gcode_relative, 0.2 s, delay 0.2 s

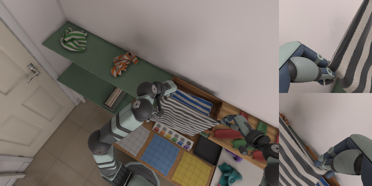R 477 -84 785, 0 46 -89, 87 43 22, 0, tips 10 43 103, 18 39 105, 3 45 108, -11 38 102. L 477 170 781, 18 -9 -98, -87 45 -20, 0, tips 10 -37 105, 18 -43 106, 4 -44 106, -10 -38 102. Base. Camera 133 167 1431, 39 17 -91, 50 -86 6

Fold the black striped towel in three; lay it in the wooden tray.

G4 P0
